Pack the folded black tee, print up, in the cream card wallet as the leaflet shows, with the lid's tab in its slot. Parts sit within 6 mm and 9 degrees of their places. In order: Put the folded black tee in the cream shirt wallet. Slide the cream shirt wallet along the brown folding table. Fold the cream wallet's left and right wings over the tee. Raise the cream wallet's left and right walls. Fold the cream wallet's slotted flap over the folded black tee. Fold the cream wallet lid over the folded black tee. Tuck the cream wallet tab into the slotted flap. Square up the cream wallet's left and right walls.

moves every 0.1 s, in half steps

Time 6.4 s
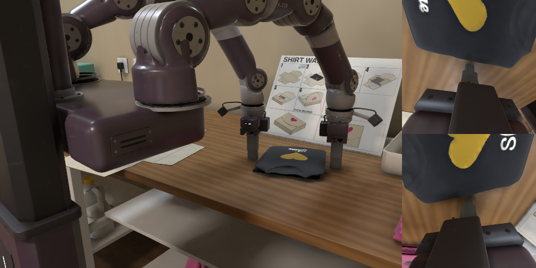C517 R591596480500600500538500592000e550491451 L537596503500600500462499407000e496483492

R489510504 L503512495502502500500
R491512504 L505510497
R488512502 L508512498
R485510505 L511510496
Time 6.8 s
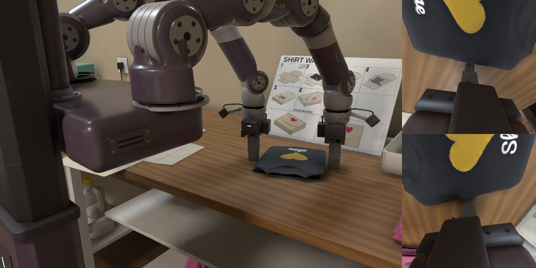C517 R590597481501600500538499592000e550492451 L537597502499600501461500408000e497485491

R481506506 L515506495
R481506506 L519502494
R481504506500500502500 L515500493
R477502507 L517498493
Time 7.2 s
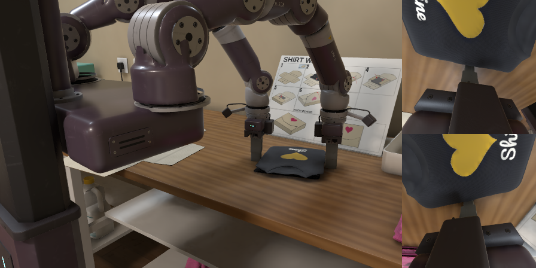C517 R588597482502600500538500592000e549490452 L539597502498600501461500408000e498486490

R475502507 L521498492
R475502505 L521496492
R475502507 L522496489
R473502506 L524496489
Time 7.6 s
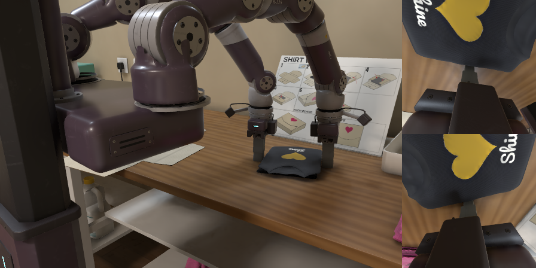C517 R586597483503600500538499592000e548489453 L541597501496600501461500408000e498487489

R473502506 L527496491
R475502505
L519496494
hold
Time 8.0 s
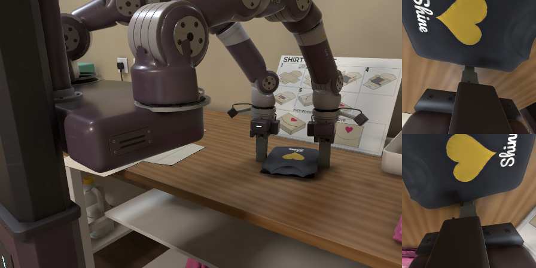C517 R584597483502600500538499592000e547489454 L543597500497600501461500408000e499488489

hold
hold
R492500500 L506494499498498492500
R494494499501498506500 L502490498498496490500
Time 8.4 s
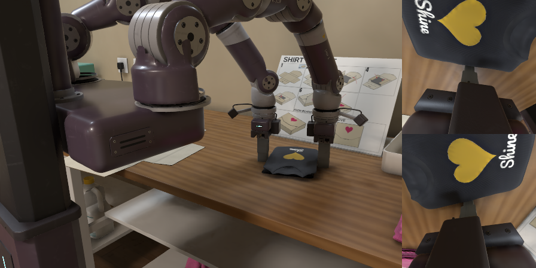C517 R584597483501600500538500592000e547489454 L544597500500600500462500407000e499488489

R494480499 L500476498
R496460501 L500460498497498495500
R498442500 L500442500
R496424501 L498422500500500498500
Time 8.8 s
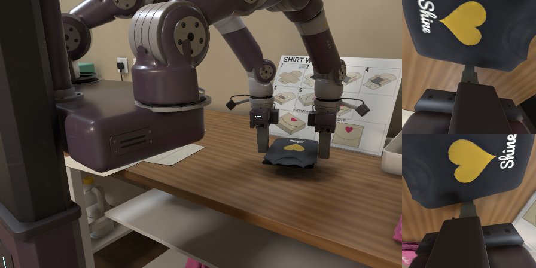C517 R584588484499600501537500593000e546483452 L544588499503600499463500407000e497481489

R495418497498506502500 L499416506500508500500
R491428486498522502500 L505426513500522500500
R485440477498534502500 L510440520500534500500
R480444473498540500500 L515444523502540500500
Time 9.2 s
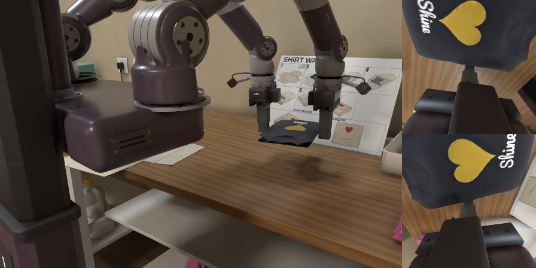C517 R582575481499600501549500587000e543471449 L545575502503600499451500413000e493471489

R479442476498540500500 L517442521502540498500
R475444478498540502500 L518440519502540498500
R478454482498532502500 L515452513500532498500
R484476491500518502500 L510474508500518498500
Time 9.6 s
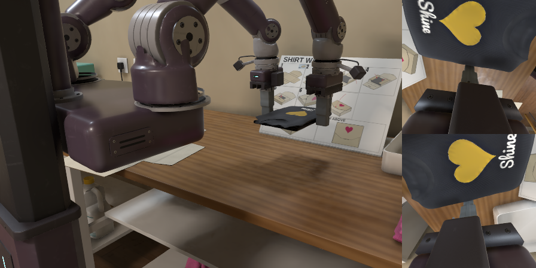C517 R579564476499600500572500570000e539461445 L548564506503600499429501430000e492468491

R492492500
hold
hold
hold
hold
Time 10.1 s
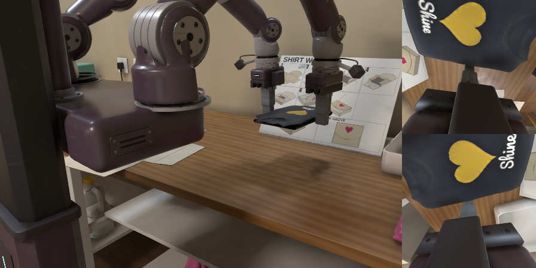C517 R578564476499600500573501569000e539460444 L548564506503600499428501431000e492468491

L498496498 B499502498
B495508492
L498496498 B489518482
B483528471
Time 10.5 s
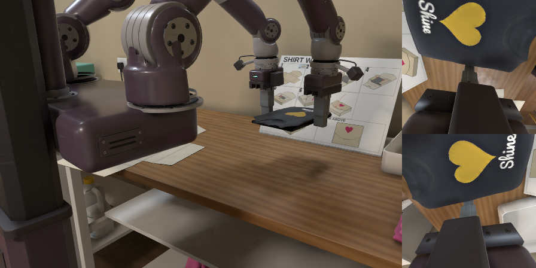C517 R577564473498600500574501567000e535460443 L547564505502600499426501433000e489467491

B477538461
B473546454
B470552448
B468556443
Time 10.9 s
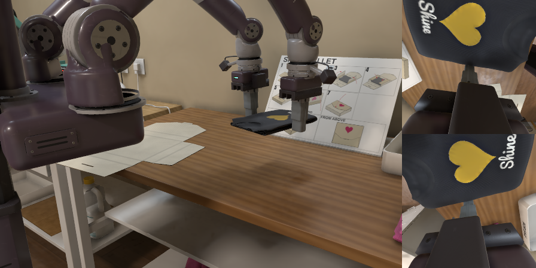C517 R557564461499600501583501555000e516460438 L533564496503600499417502444000e477467491

B466559441
B466560441
B467558442
B470553446
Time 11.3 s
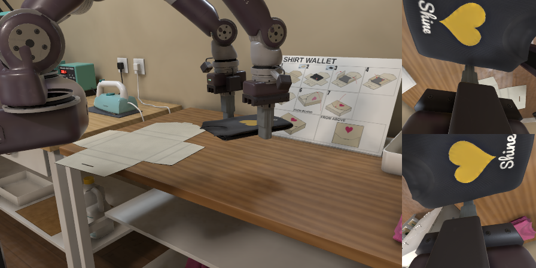C517 R535564451499600501592501540000e490460435 L517563490503600498409502459000e460467494

B473547452
B477539460
B481531469
B487521479
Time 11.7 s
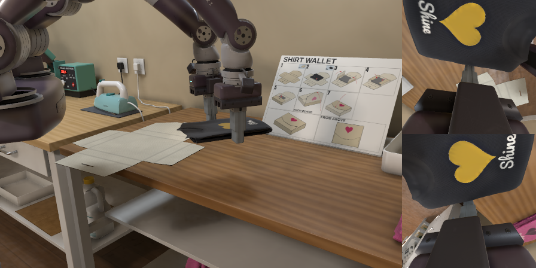C517 R520564447499600501595501530000e472460435 L506564487502600498405502470000e450468498

B493511489
R500500498
hold
hold
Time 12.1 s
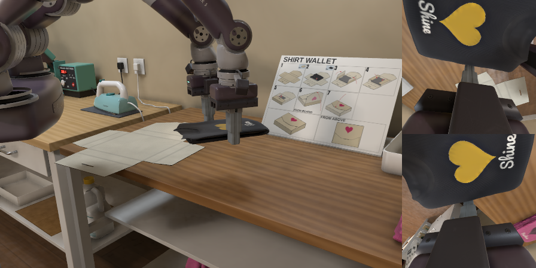C517 R519564446499600501596501529000e469460436 L506564487502600498404501471000e448468499

hold
hold
hold
hold
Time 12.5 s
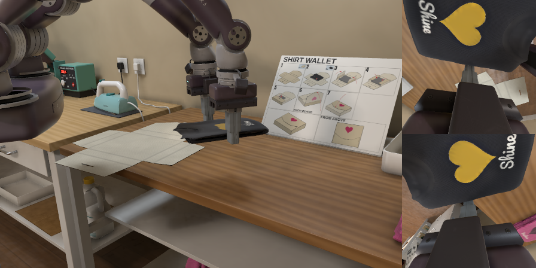C517 R518564446499600501596501529000e469460436 L505564487502600498404502471000e448467499

hold
R467506527500508500500 L480506531500508500500
R435512554500518500500 L462514563500518500500
R420514569500522498500 L453516579500522500500
